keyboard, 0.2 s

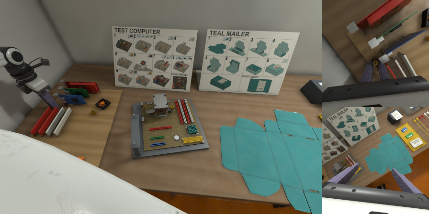R 320 140 110, 14 91 40, 71 19 -68, 128. L -518 504 431, 0 100 1, 89 0 -46, 19. Base. Camera 529, 0 77 64, 100 0 0

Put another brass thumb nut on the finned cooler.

L> r2 x6
